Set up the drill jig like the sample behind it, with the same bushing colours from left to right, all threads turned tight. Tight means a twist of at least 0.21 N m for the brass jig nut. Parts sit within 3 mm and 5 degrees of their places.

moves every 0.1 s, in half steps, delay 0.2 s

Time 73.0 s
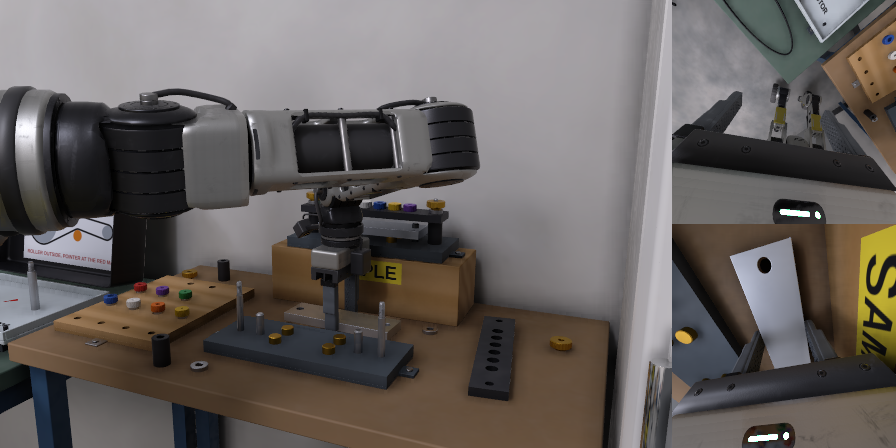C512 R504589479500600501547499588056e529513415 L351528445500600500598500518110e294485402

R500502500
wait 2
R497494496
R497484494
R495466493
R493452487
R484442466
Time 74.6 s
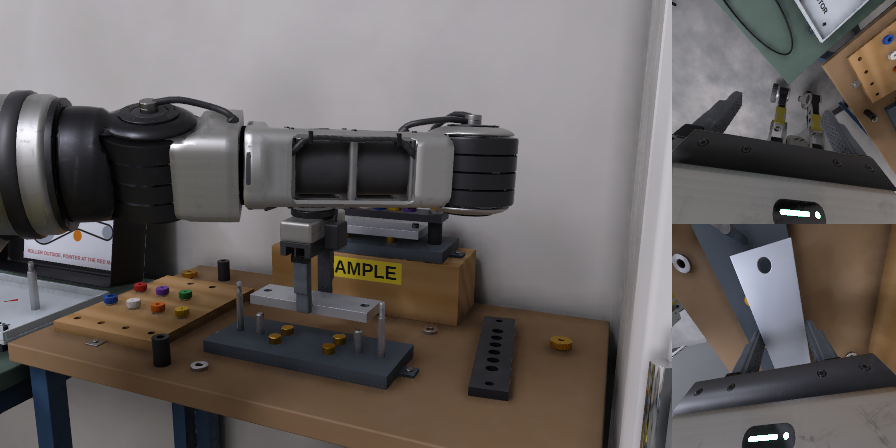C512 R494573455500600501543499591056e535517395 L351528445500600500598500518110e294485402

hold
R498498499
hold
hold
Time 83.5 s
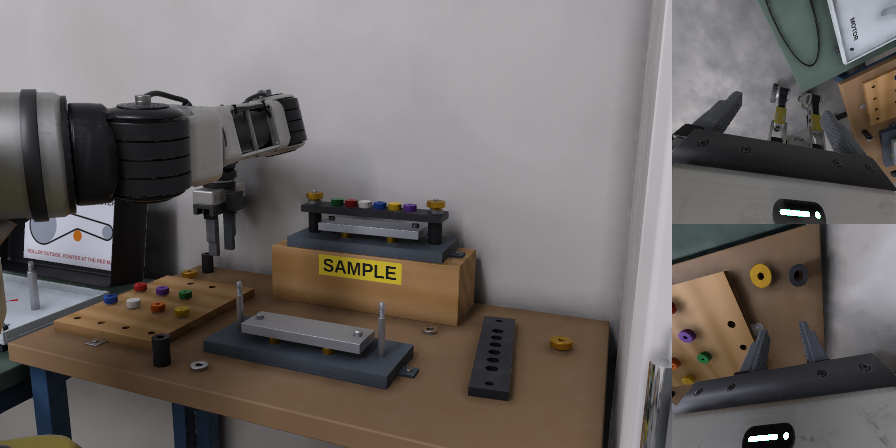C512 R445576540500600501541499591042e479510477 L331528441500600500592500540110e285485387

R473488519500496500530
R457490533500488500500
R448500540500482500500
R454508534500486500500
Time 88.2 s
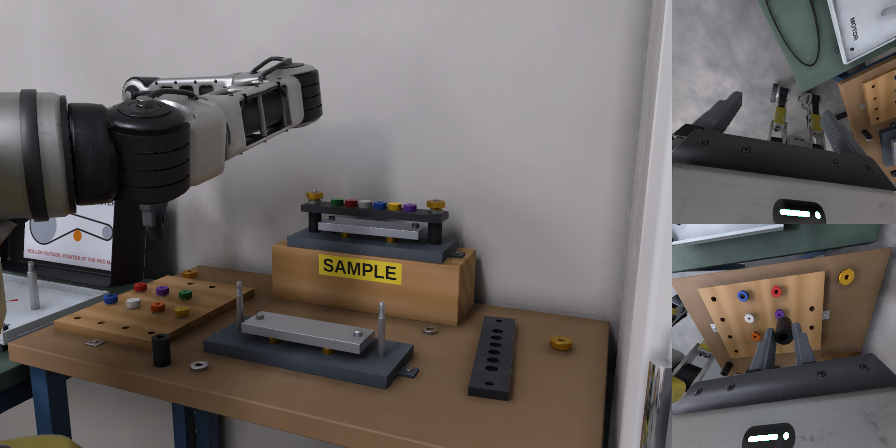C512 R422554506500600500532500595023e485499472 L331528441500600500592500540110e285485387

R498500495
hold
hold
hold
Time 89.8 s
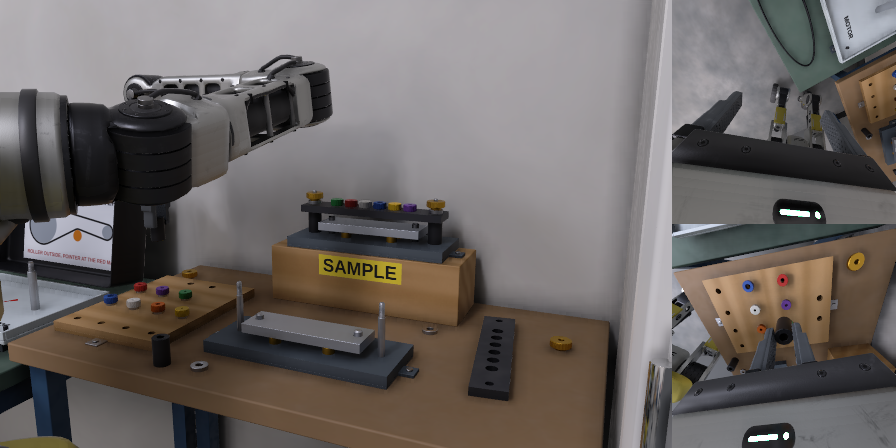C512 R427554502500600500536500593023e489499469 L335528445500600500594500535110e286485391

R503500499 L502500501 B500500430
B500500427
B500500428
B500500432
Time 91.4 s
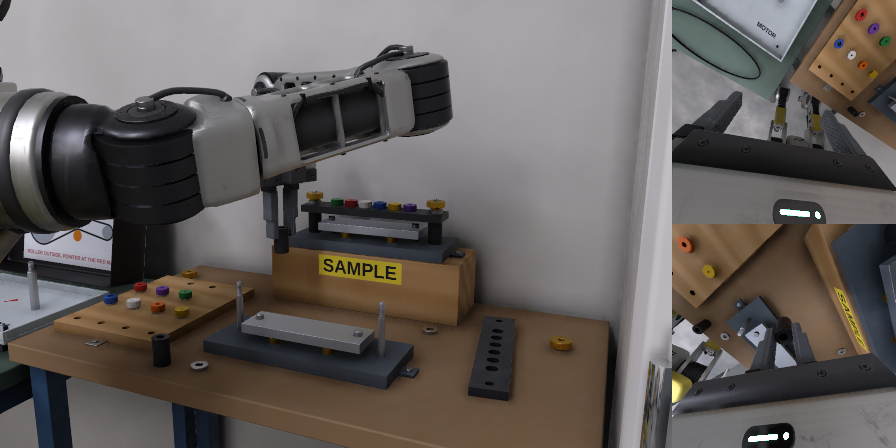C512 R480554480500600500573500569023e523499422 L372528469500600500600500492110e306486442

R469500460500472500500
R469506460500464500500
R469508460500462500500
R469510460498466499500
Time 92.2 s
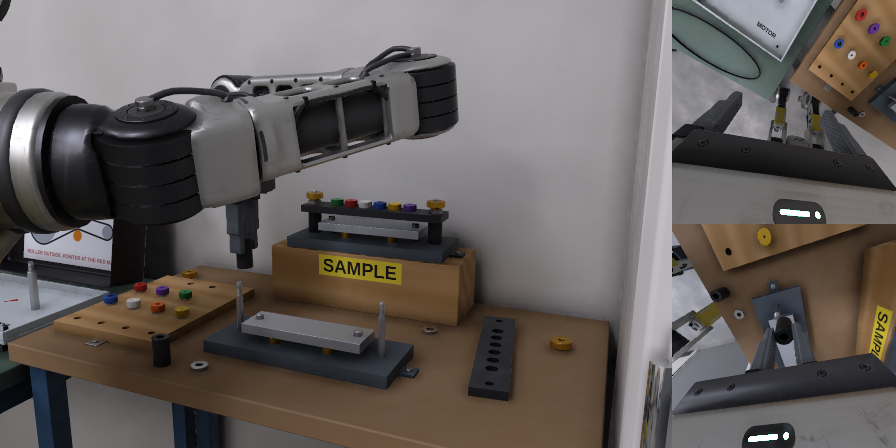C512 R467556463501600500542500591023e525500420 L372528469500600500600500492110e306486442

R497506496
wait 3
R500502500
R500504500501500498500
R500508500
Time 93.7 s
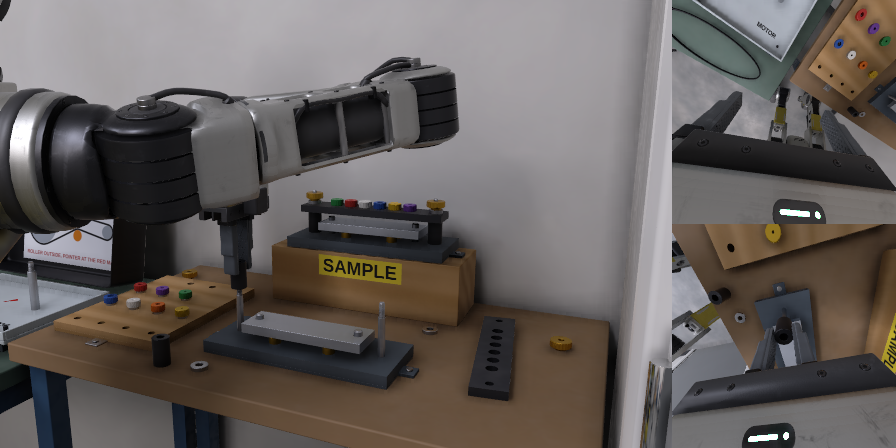C512 R466563462500600500541500591023e525503421 L372528469500600500600500492110e306486442

R500512500
R500512500
R500510500
R500510500
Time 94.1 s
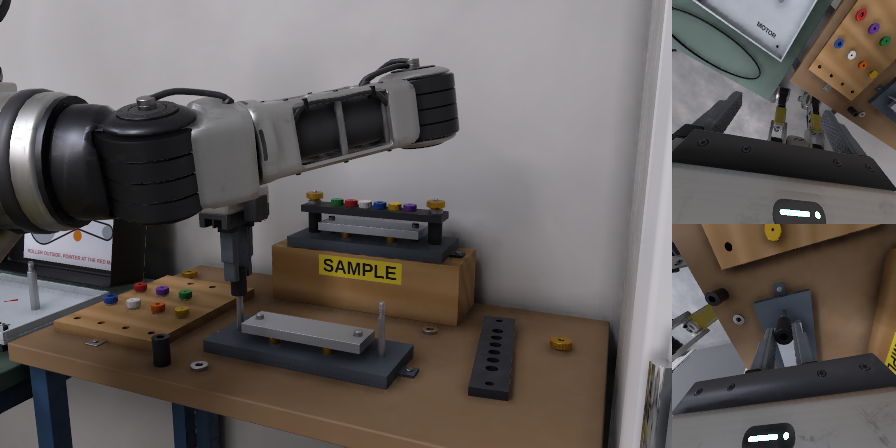C512 R466565462500600500541500591023e525503421 L372528469500600500600500492110e306486442

hold
R500502500
hold
hold
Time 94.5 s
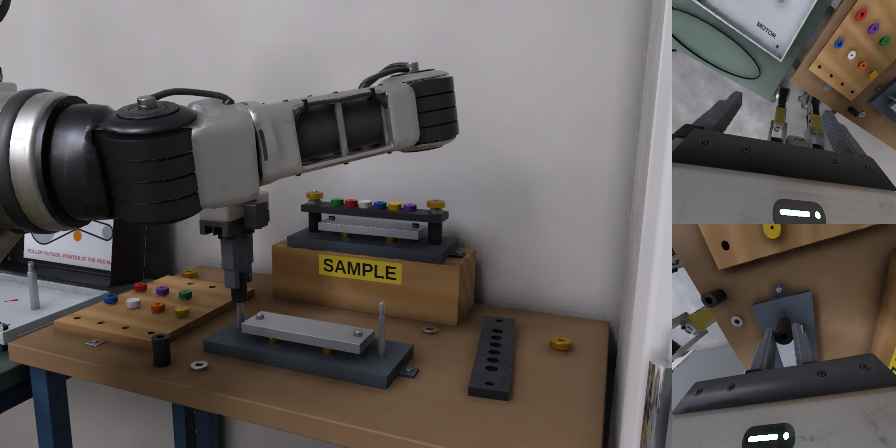C512 R466567462500600500541500591023e525504421 L372528469500600500600500492110e306486442

R500514500
R500530500
R500542500
R500544500
R500540500
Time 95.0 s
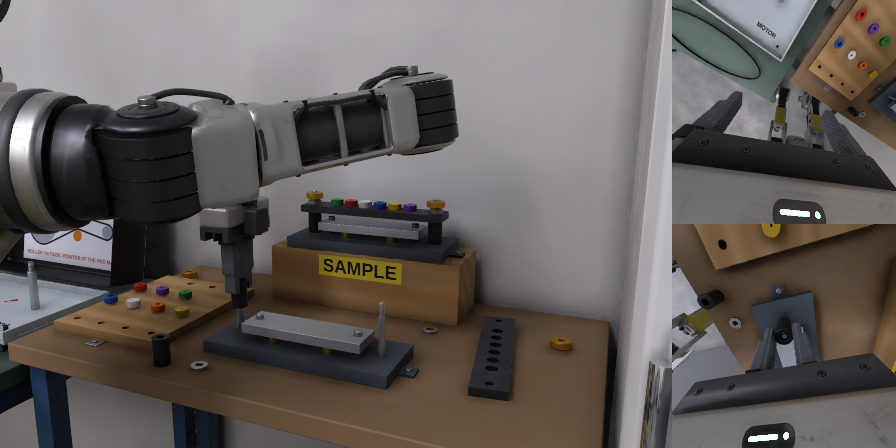C512 R466571462501600500541500591023e525505422 L372528469500600500600500492110e306486442

R500530500
hold
R500504500
hold
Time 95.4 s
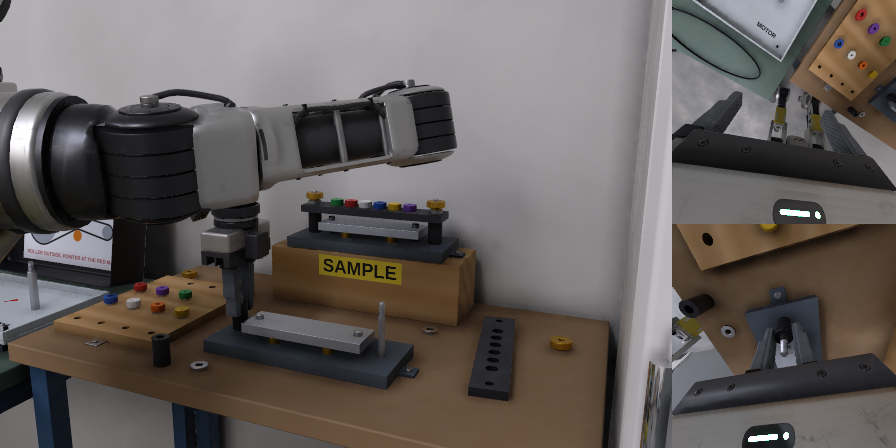C512 R466579462501600500541500591023e524508423 L372528469500600500600500492110e306486442

hold
R500500500
hold
hold
hold
R500500500500500500515
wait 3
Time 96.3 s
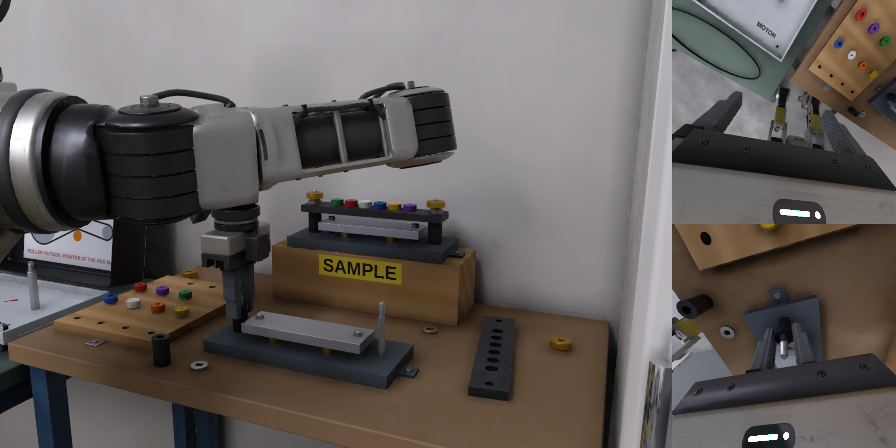C512 R466579462500600500541500591031e524509423 L372528469500600500600500492110e306486442

R500492500
R498474499
R497450498500500500504
R492424493
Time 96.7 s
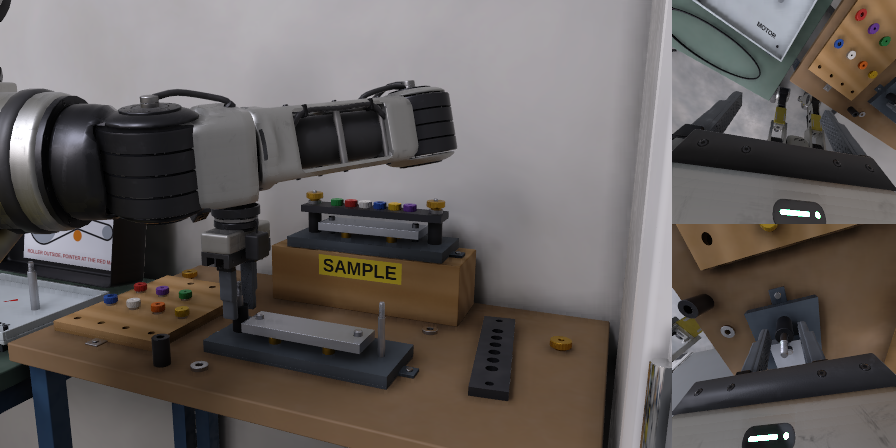C512 R466579462500600500541500591038e524508423 L372528469500600500600500492110e306486442

R480422482
R459450466
R441488454
R433522447e470492538
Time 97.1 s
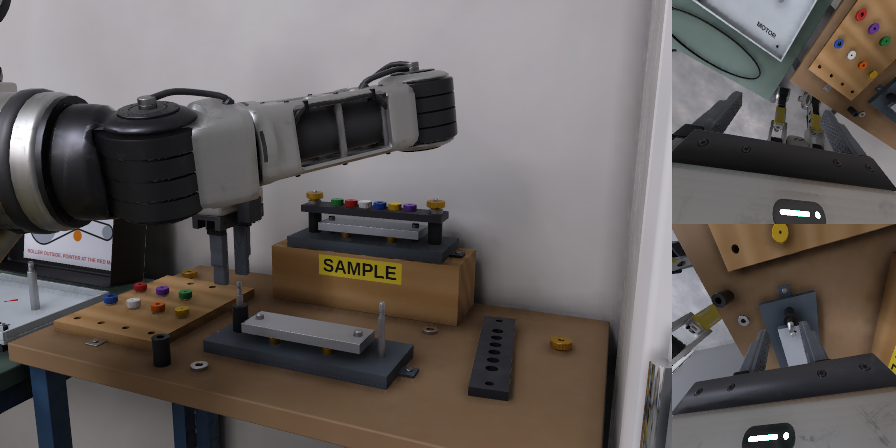C512 R463563459500600500542499591042e524503422 L372528468500600500600500492110e306486442

R433542447
R437548449
R446546454
R461538467
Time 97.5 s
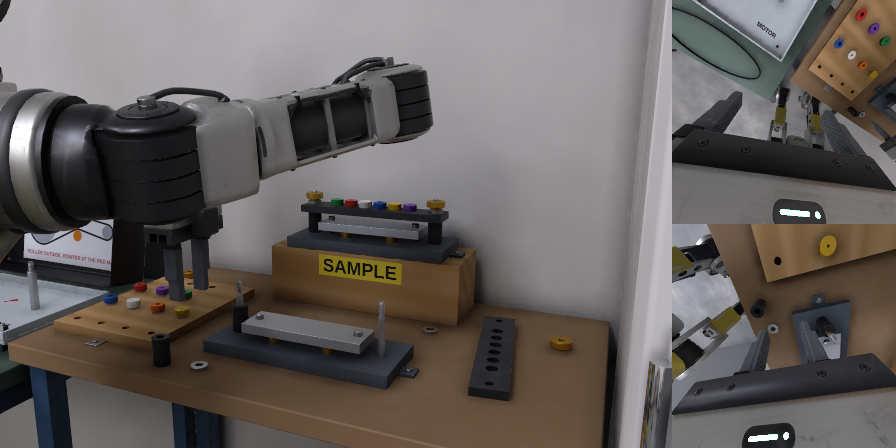C512 R449569448501600500541499591042e519502429 L372528468500600500600500492110e306486442

R476528482
R490514492
hold
hold
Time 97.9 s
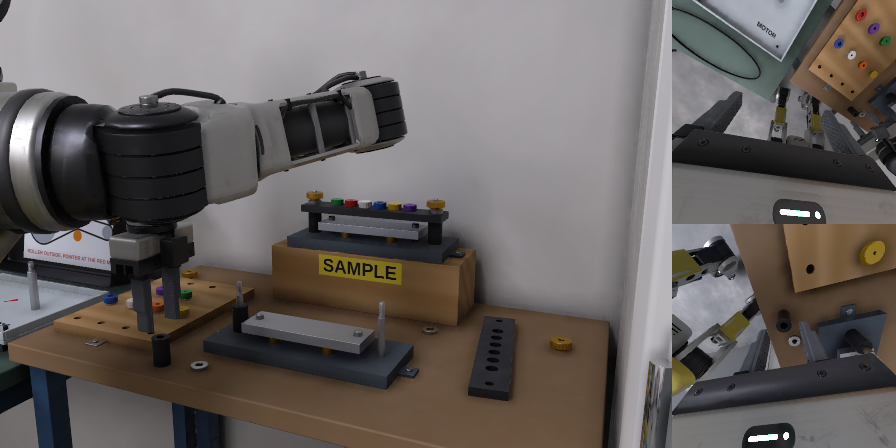C512 R442576442501600500541500591042e512505437 L372528469500600500600500492110e306486442

R502516501
R501532503
R502538501499500502500
R500532500
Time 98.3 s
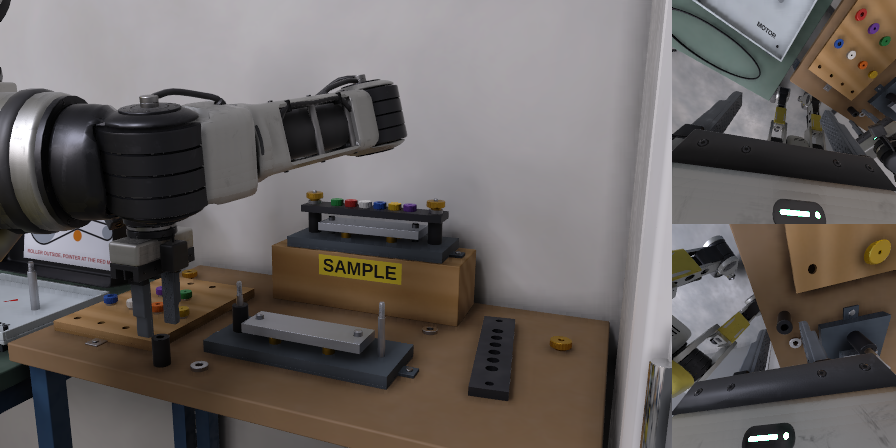C512 R442578442501600500541500591042e512506437 L372528468500600500600500492110e306486442

R500522500
hold
hold
hold
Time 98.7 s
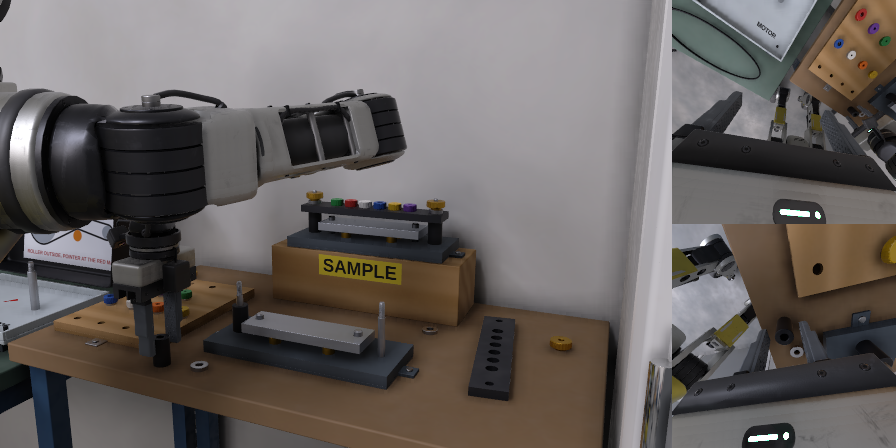C512 R442584442500600500541500591042e511510437 L372528469500600500600500492110e306486442

R500500500500500500460
R500500500500500500460
R500500500500500500475
hold
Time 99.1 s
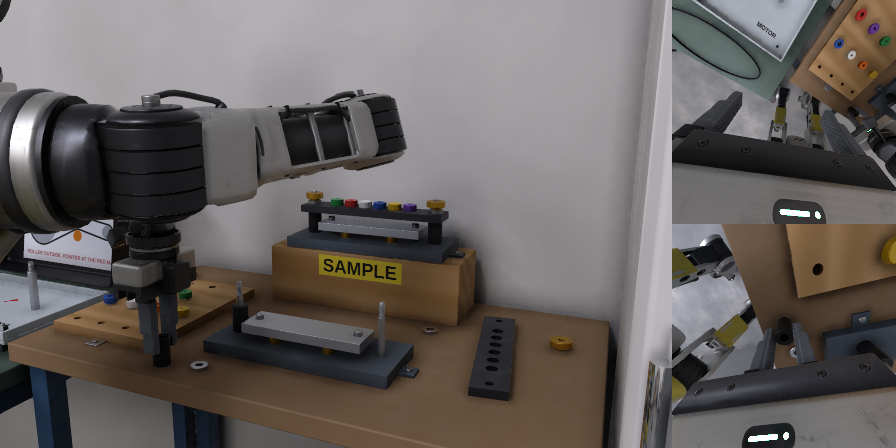C512 R442584442500600500541500591023e511511438 L372528469500600500600500492110e306486442

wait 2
R506478501
R517456503
R549442507e543464451
R583442507
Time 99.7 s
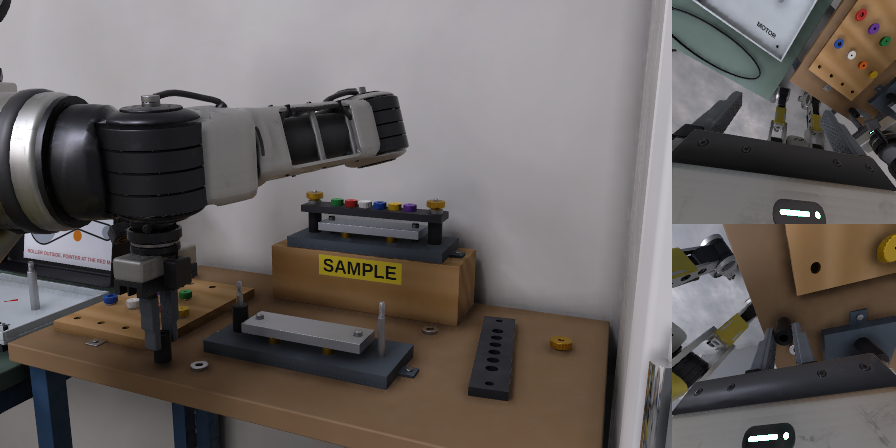C512 R443581442500600500541500591023e512510437 L372528469500600500600500492110e306486442

R606452506
R617464503
R620468498
R620468494
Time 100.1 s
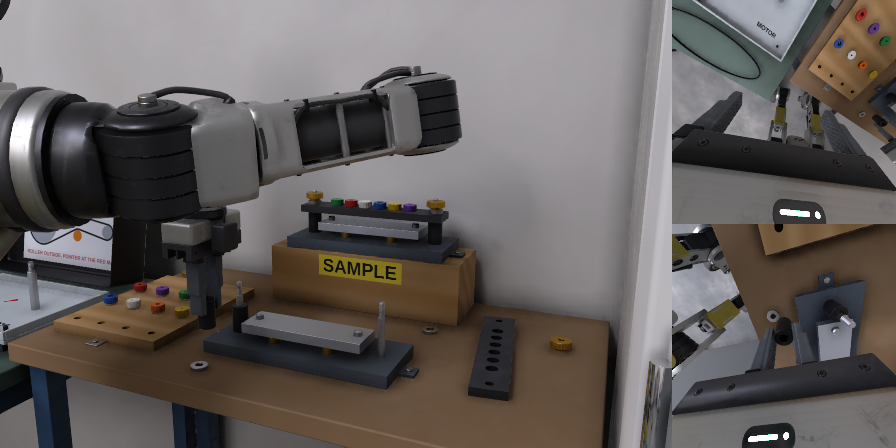C512 R458571444499600500542500591023e525505421 L372528469500600500600500492110e306485442

R621468492
R622468490
R620470489
R619470488
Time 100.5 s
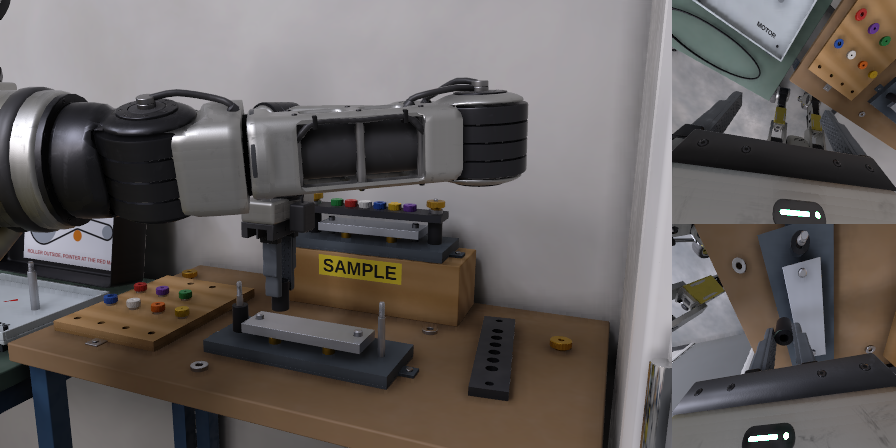C512 R486563442499600500541501591023e536509393 L372528469500600500600500492110e306485442

R610474488
R597480490e494522453
R566498493e495518472
R536512497
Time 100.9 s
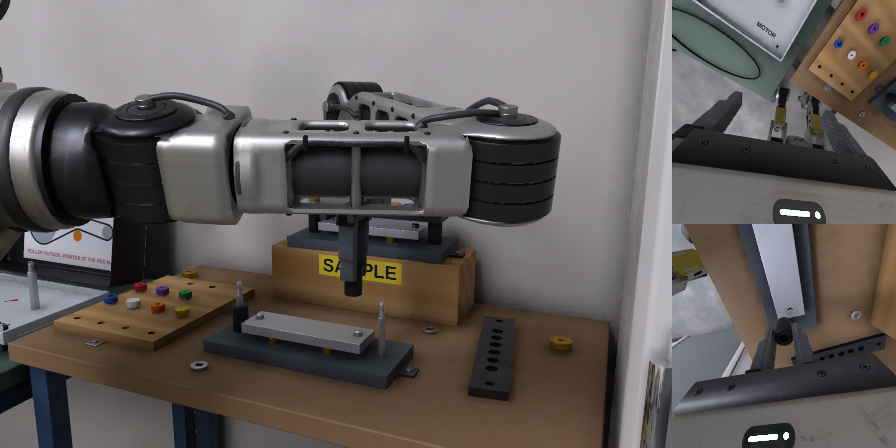C512 R510558439499600500541501591023e537514375 L372528468500600500600500492110e306485442

hold
R504504500
R500500500501500498500
R500500500
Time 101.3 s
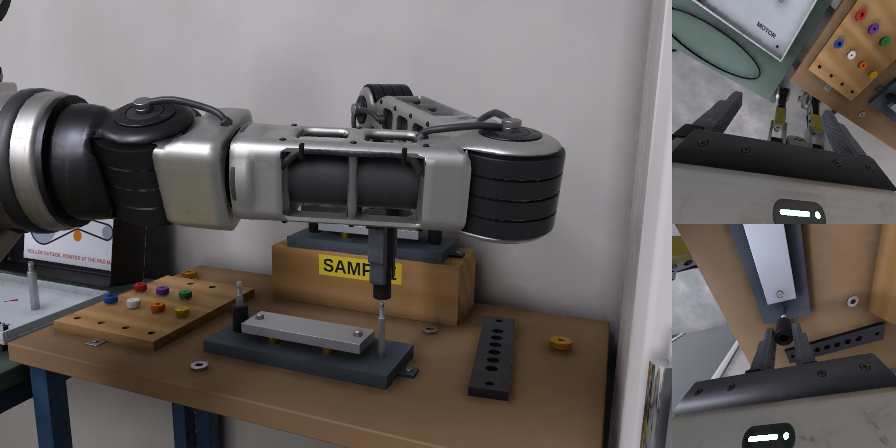C512 R517559439499600500541501591023e536517370 L372528469500600500600500492110e306485442

hold
hold
R500502500
R499504502
R497508501
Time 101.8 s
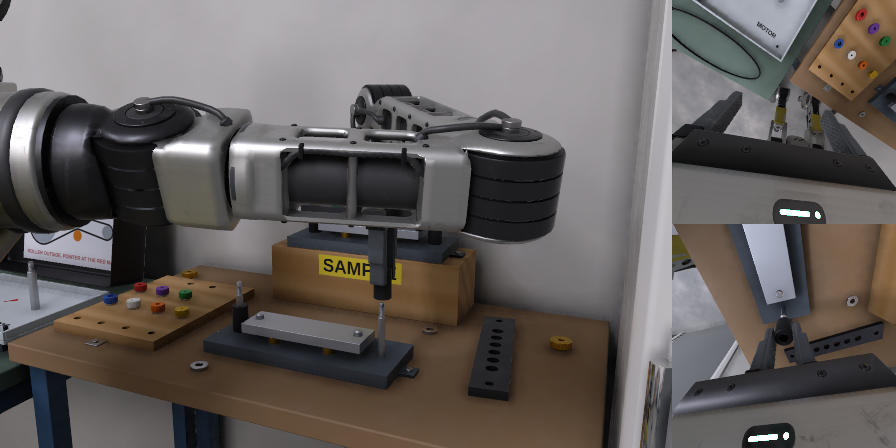C512 R517559439500600500541500591023e536517370 L372528469500600500600500492110e306486442

R498510499
R500512500
R500510500
R500510500
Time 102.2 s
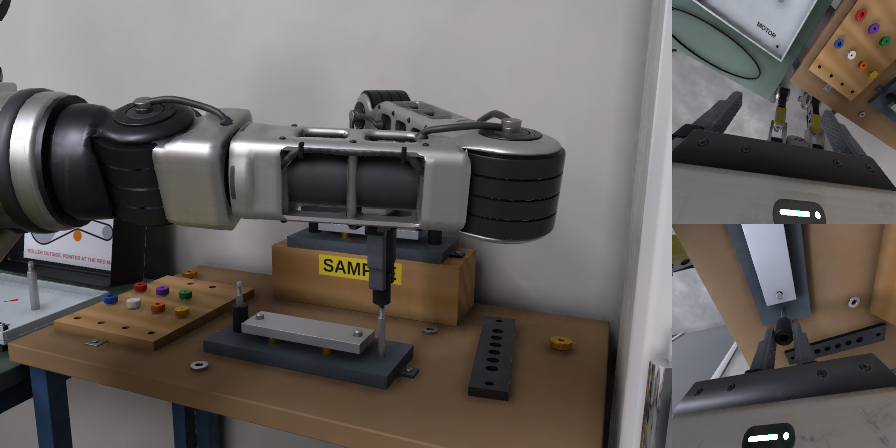C512 R517561439500600500541500591023e536517370 L372528469500600500600500492110e306486442

R500510500
R500512500
R500512500
R500510500
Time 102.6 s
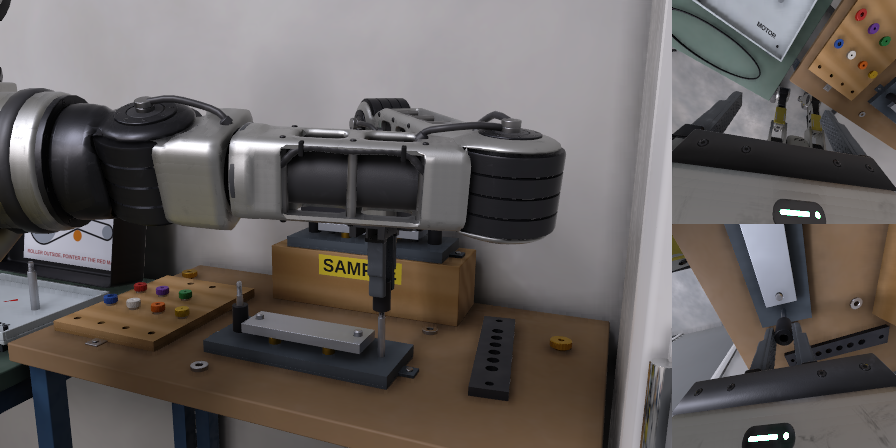C512 R517563439500600500541500591023e536517370 L372528469500600500600500492110e306486442

R500510500
R500510500
R500512500
R500512500
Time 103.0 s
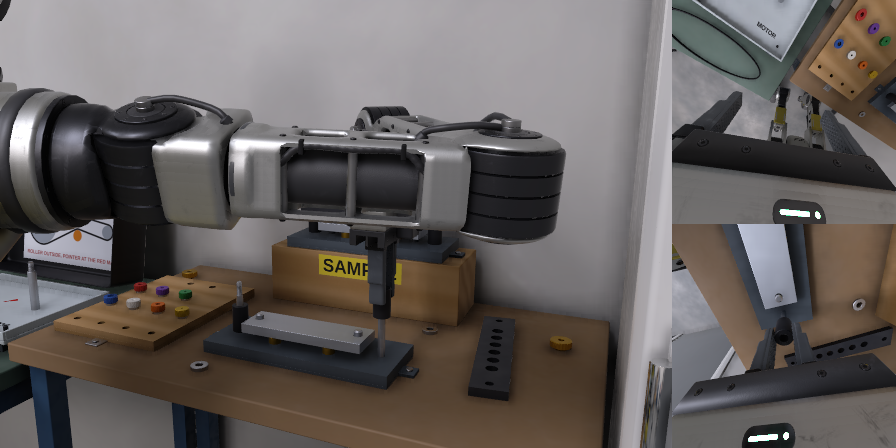C512 R517566439500600500541500591023e536517370 L372528469500600500600500492110e306486442

hold
hold
hold
R500514500
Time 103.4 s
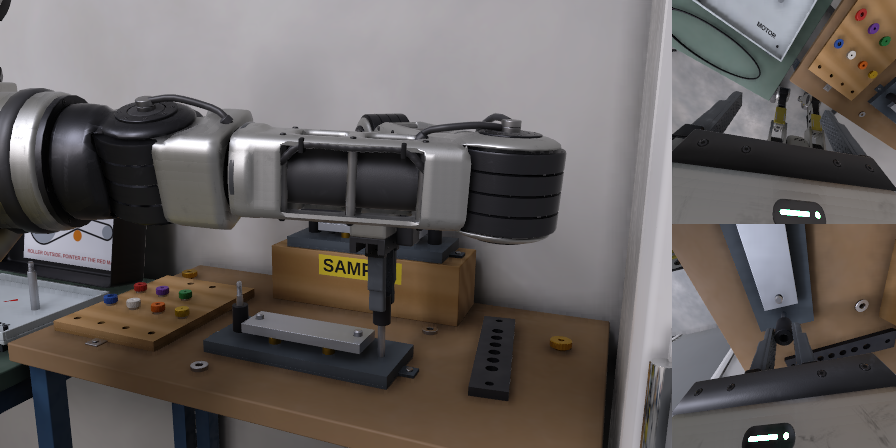C512 R517568439500600500541500591023e536517369 L372528469500600500600500492110e306486442

R500530500
R500542500
R500544500
R500540500
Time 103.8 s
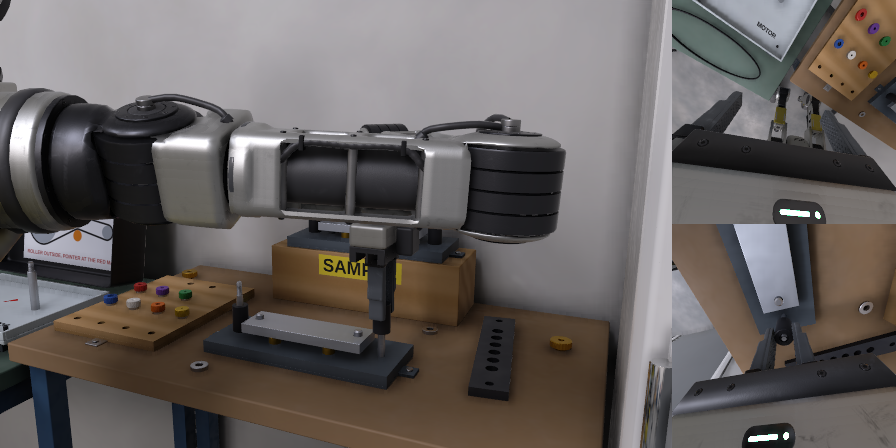C512 R517572439500600500541500591023e536517369 L372528469500600500600500492110e306486442

R500528500
R500514500
R500504500
hold
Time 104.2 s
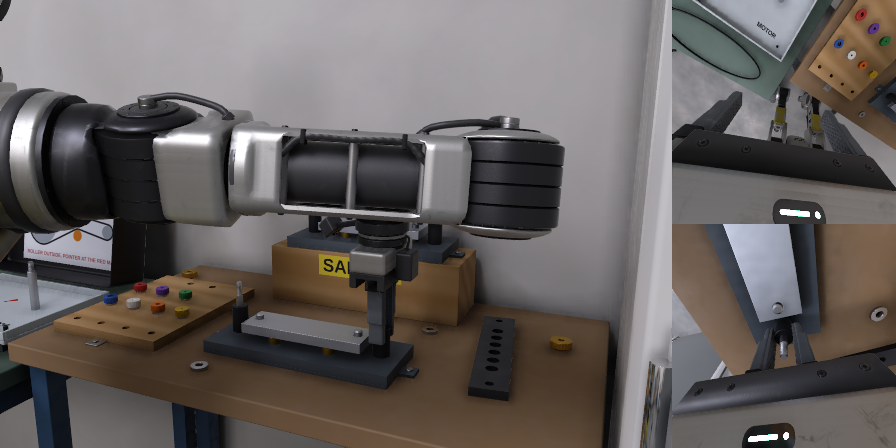C512 R517579439500600500541500591023e536517370 L372528469500600500600500492110e306486442

hold
R500502500500500500515
hold
hold
hold
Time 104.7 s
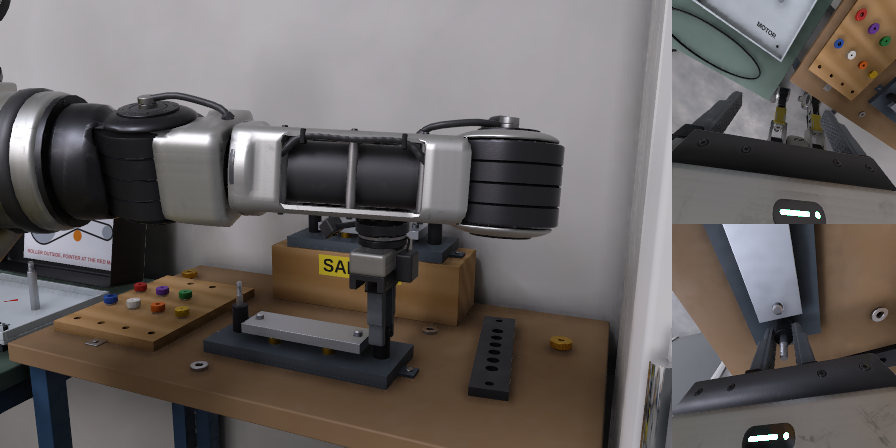C512 R517580439500600500541500591037e536517370 L372528468500600500600500492110e306486442

R500486500
R502464501
R511438504500500500528
R528418507
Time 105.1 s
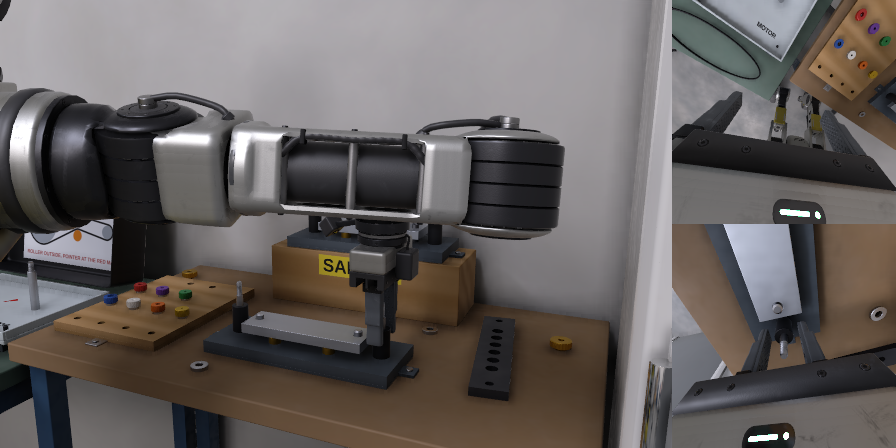C512 R517578439500600500541500591038e536517369 L372528469500600500600500492110e306486442

R547428510500518500500
R560466515500552500500e501502507
R568500517499582502500e499506511
R570516518500596500500
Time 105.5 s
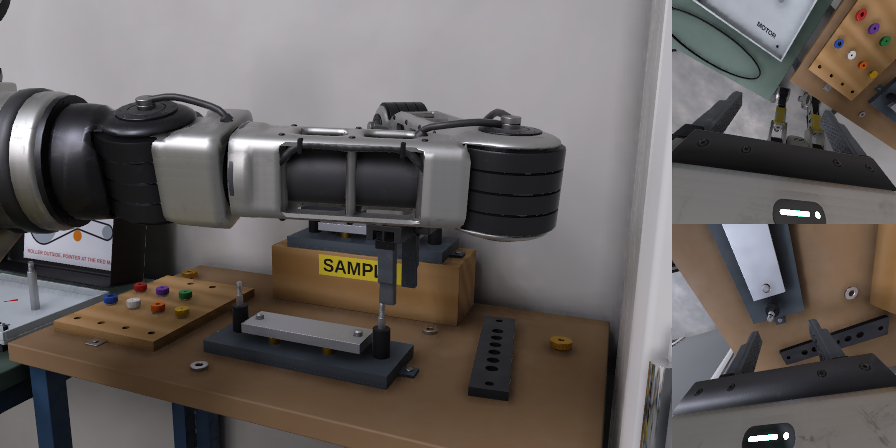C512 R524563440500600501550499587066e536516369 L372528468500600500600500492110e306486442

R568518517500600500500
R567522515500602500500
R568522517500602500500
R568522517499602497500
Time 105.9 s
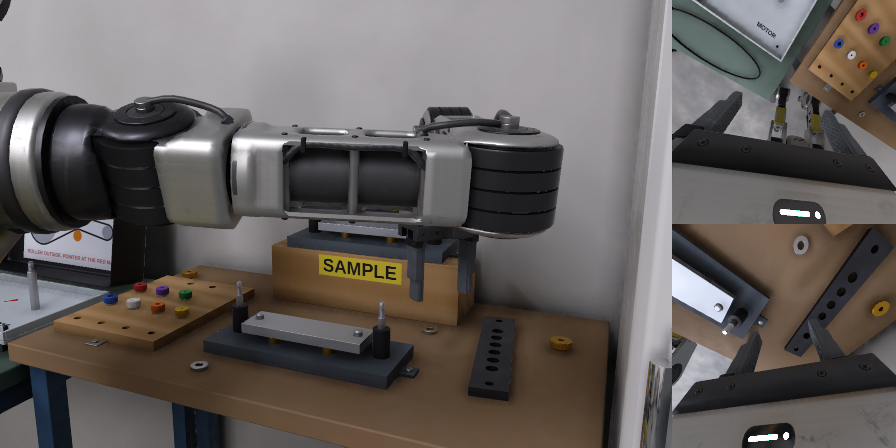C512 R539566444499600500594501534066e537516372 L372528468500600500600500492110e306486442

R564534517499580497500
R560554515501540498500
R547562510
R525554505500500500500
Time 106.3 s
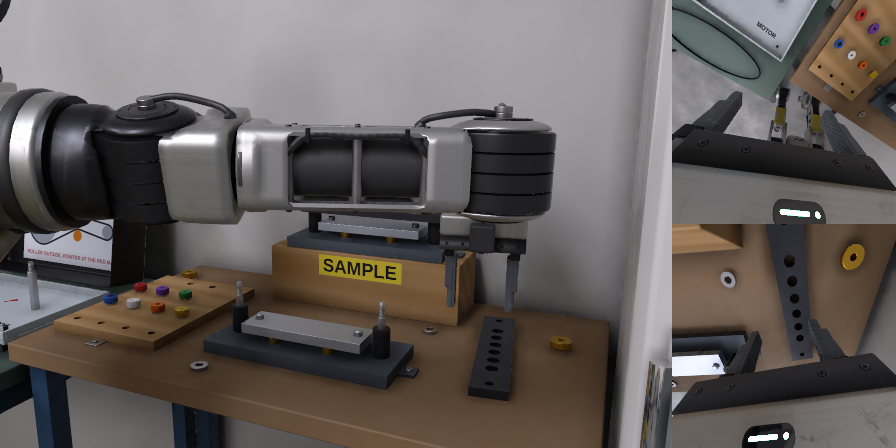C512 R553573447500600500596500471066e537515377 L372528469500600500600500492110e306486442

R508536502
R502516501
R500504500
hold
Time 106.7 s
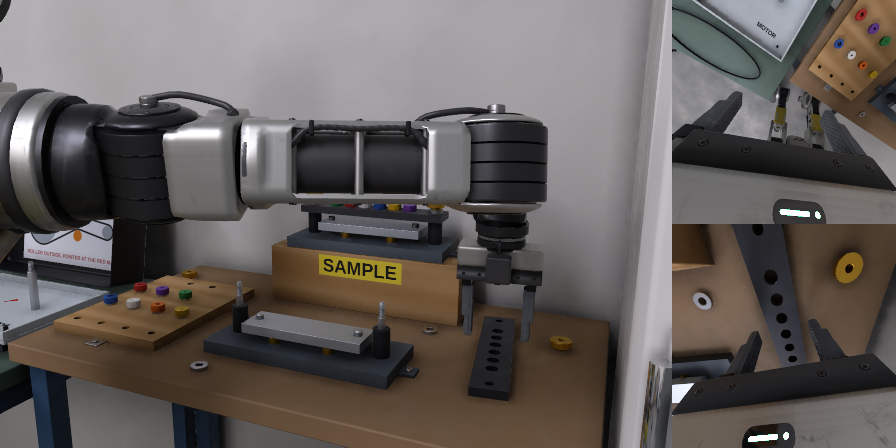C512 R558583449500600499595500469066e537514381 L372528469500600500600500492110e306486442

hold
R498512499
R498526499
R498530499
R498526499
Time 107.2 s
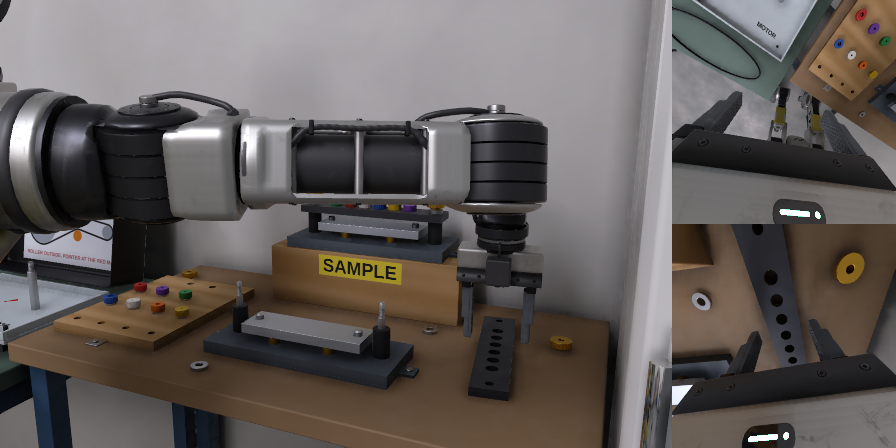C512 R558583448500600500595500470066e537515381 L372528469500600500600500492110e306486442

R500516500
R500508500
hold
hold
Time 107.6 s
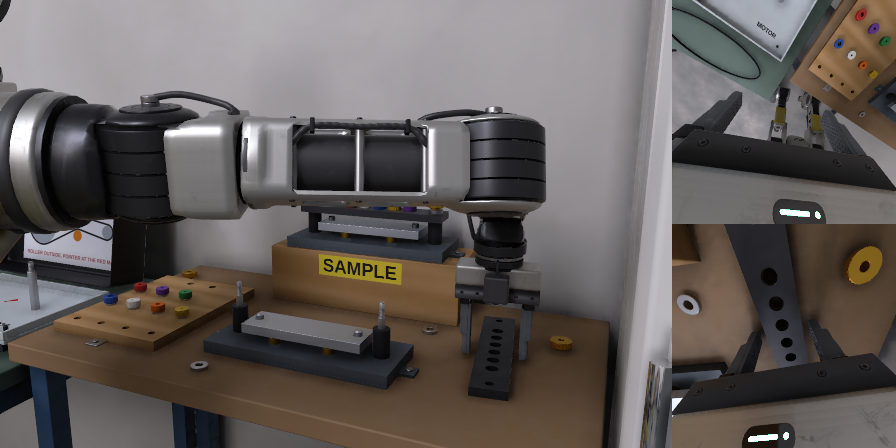C512 R558589448500600499595500470066e537515382 L372528469500600500600500492110e306486442

R500500500501500498460
R500500500501500498460
R500500500500500500460
R500500500500500500490
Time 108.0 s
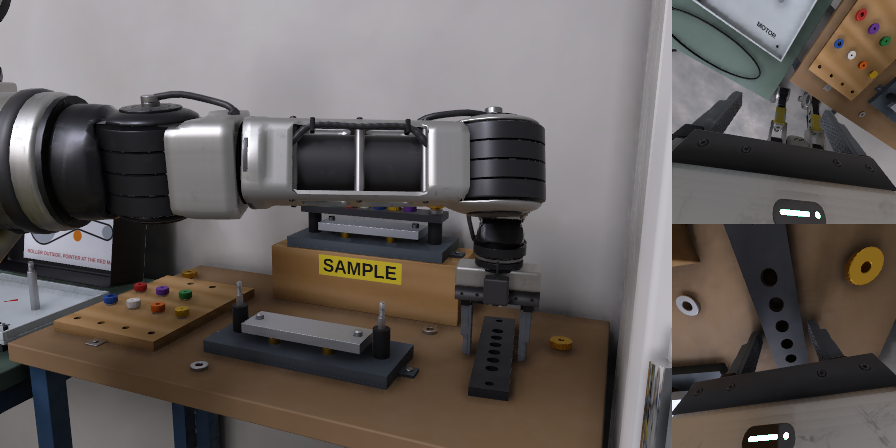C512 R558590448500600500595500470049e537515382 L372528469500600500600500492110e306486442

R500500500500500500490
R500500500500500500490
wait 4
R500476500
R498448499
R495414504502500501500
R490388501
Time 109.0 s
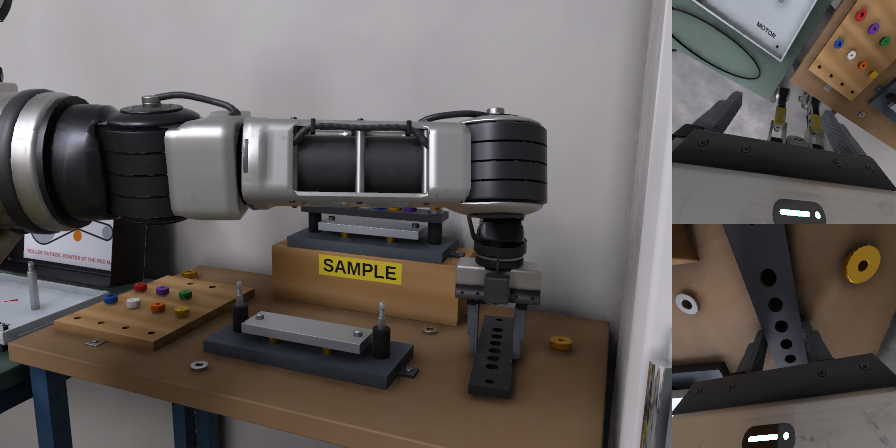C512 R558588448500600499595499470048e537515381 L372528469500600500600500492110e306486442

R483382502
R471392502503496499500
R446414502500484500500
R423434503500466500500
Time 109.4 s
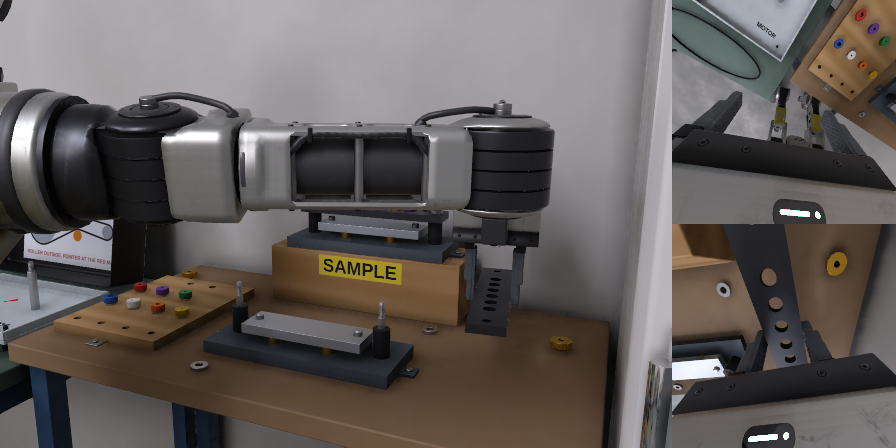C512 R556569448500600500595500470048e537514379 L372528469500600500600500492110e306486442

R406462505500442500500
R397482505500422500500
R393492503500414500500
R393490503502414501500
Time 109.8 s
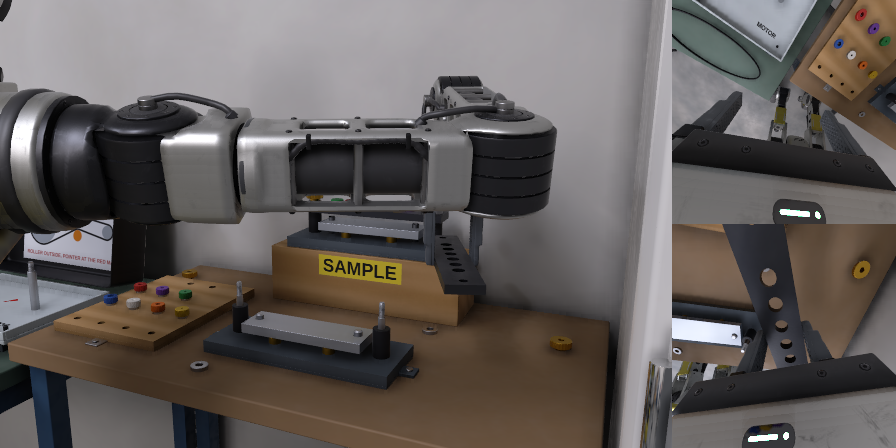C512 R539556449500600500600500502048e537513378 L372528469500600500600500492110e306486442

R393490503500414500500
R393492503500414500500
R392492504500414500500e498482540 Le502500501
R395496504500420500500e497478546
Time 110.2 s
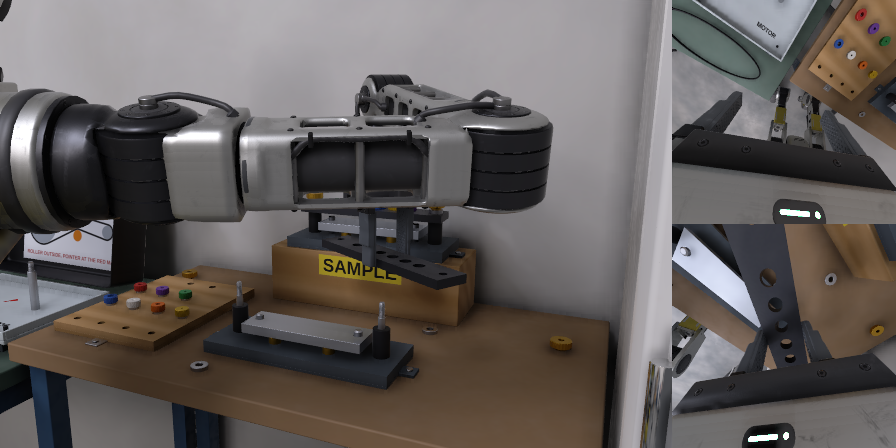C512 R516556449501600500579499562048e537513381 L372528469500600500600500492110e306486442

R407512503500450500500e494478547
R424532501499480502500
R456538501
R482532499
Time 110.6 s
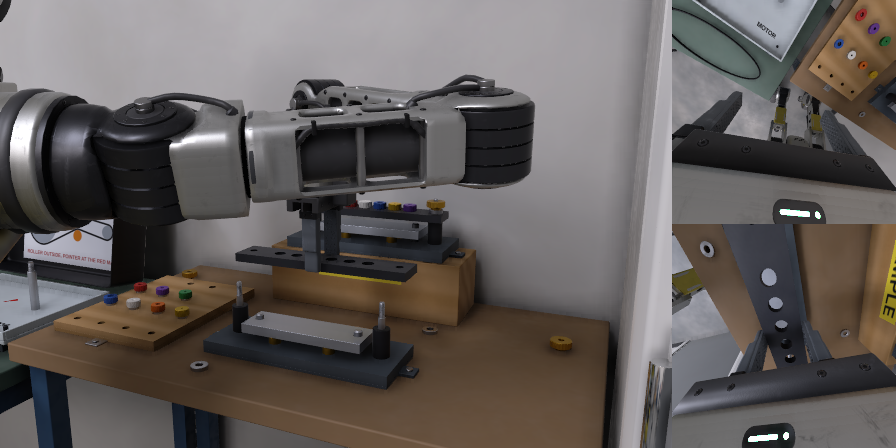C512 R495558450501600500542500591048e537509390 L372528469500600500600500492110e306486442

R497516501
hold
R500494500
hold
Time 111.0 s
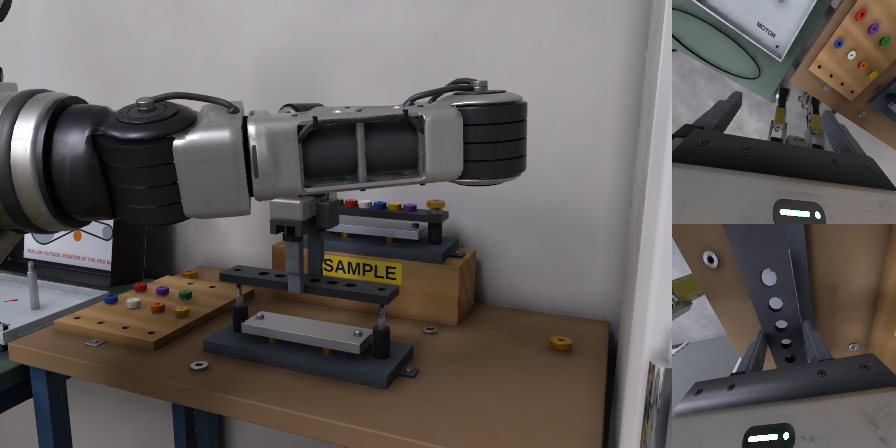C512 R491565450500600500541500591048e536509393 L372528469500600500600500492110e306486442

hold
R500496500
R500500500
R498504499
R498504499
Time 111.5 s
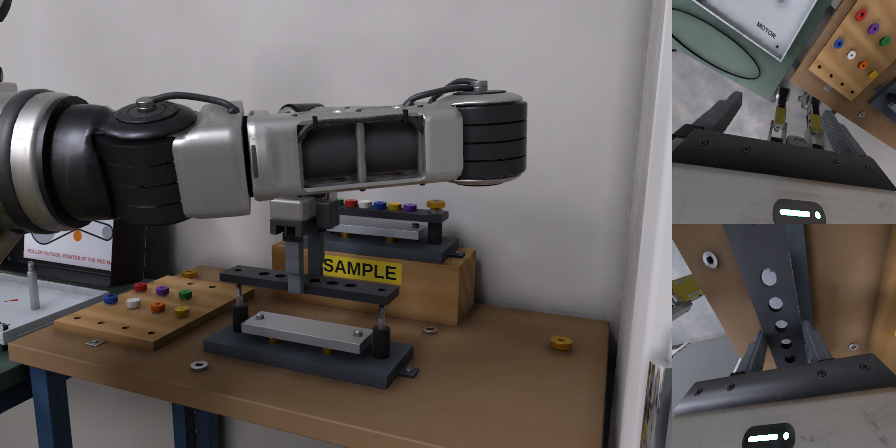C512 R491565450500600500541500591048e536509393 L372528469500600500600500492110e306486442

R498504499
R500504500
R500506500
R500506500
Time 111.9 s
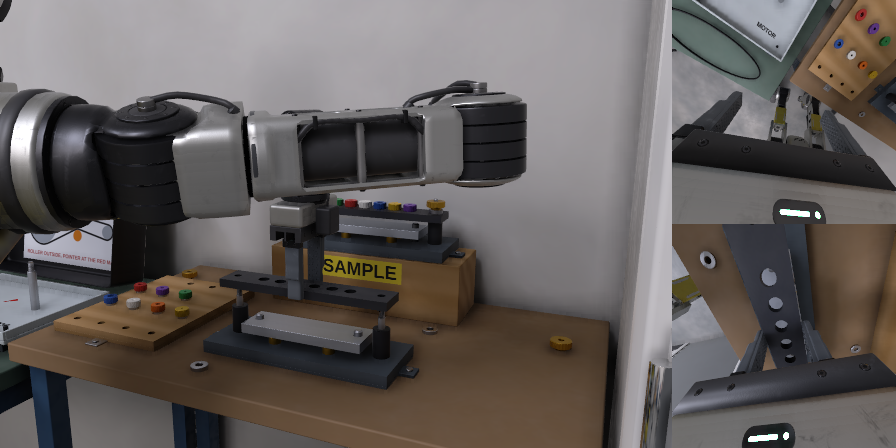C512 R491567450500600500542500591048e536510394 L372528469500600500600500492110e306486442

R498504499
R498504499
R500504500
R500506500
